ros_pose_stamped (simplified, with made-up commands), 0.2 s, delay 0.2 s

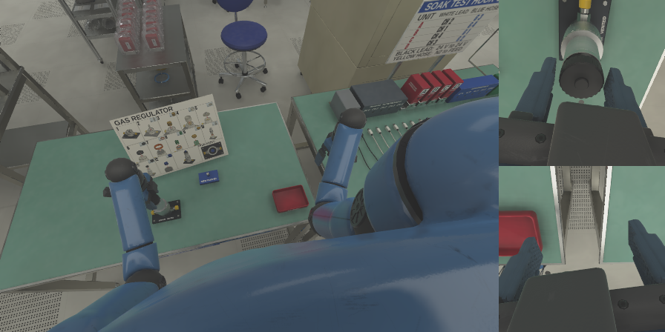R 385 -496 177, 0 0 -100, 0 -100 0, 94. L 491 196 157, 0 0 -100, -96 27 0, 53. Base. Camera 91 -25 916, 45 -19 -87, -39 -92 0
right_pose: {position: {x: 0.3851, y: -0.4957, z: 0.1768}, orientation: {x: 1.000, y: 0.000, z: 0.000, w: 0.000}}
right_gripper: {position: 0.0940}
left_pose: {position: {x: 0.4910, y: 0.1959, z: 0.1569}, orientation: {x: 0.603, y: -0.798, z: 0.000, w: 0.002}}
left_gripper: {position: 0.0535}
base: {forward: 0.0000, left: 0.0000, turn_left: 0.000}

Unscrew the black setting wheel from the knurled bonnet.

right_pose: {position: {x: 0.3852, y: -0.4958, z: 0.1767}, orientation: {x: 1.000, y: 0.000, z: 0.000, w: 0.000}}
left_pose: {position: {x: 0.4912, y: 0.1958, z: 0.1566}, orientation: {x: 0.200, y: -0.980, z: -0.001, w: 0.002}}
